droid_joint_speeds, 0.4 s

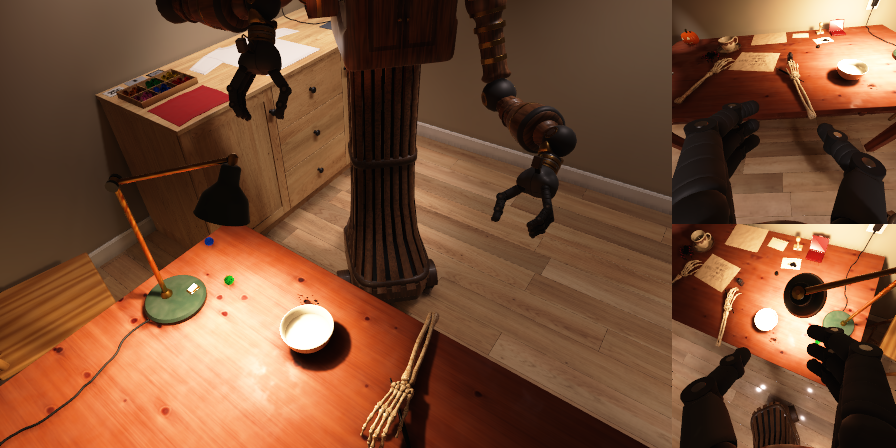R joints 8 87 139 -121 81 -20, 487 -398 495, 60 -17 -78, -32 -95 -4, 66, tips 0 -49 145, 23 35 147, 0 35 147, -23 35 147. L joints 14 10 88 57 -58 28, 672 161 242, 63 -62 -46, -74 -66 -13, 68, tips 0 49 145, 23 -37 147, 0 -37 147, -23 -37 147. Torso joints 884. Camera 1412 -308 955, -75 5 -66, 12 99 -6

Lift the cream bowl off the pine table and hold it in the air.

[-0.39, -0.71, 0.00, -0.41, -0.30, -0.35, 0.68, 0.000, 0.033, -0.001, 0.000, -0.012, 0.000, 0.000, -0.012, 0.000, 0.000, -0.012, 0.000, 0.18, -0.17, -0.28, -0.08, -0.27, 0.08, 0.67, 0.000, -0.028, 0.000, 0.000, 0.016, 0.000, 0.000, 0.016, 0.000, 0.000, 0.016, 0.000, -0.001]
